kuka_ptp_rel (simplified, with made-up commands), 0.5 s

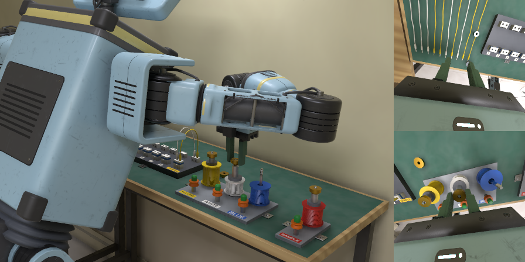R joints 110 56 -87 132 -97 90 -105, 388 -218 115, 4 1 -100, 1 -100 -1, 29. L joints 131 82 -100 132 94 -92 50, 360 365 161, -1 0 -100, 0 -100 0, 39. Torso joints 397. Base. Camera -642 -1011 605, 70 64 -30, 68 -73 3

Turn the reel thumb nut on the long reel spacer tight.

R: PTP_REL {A1 -0.22, A2 -0.20, A3 0.01, A4 -0.81, A5 0.70, A6 -0.03, A7 -0.60}
R: GRIP(43.9)
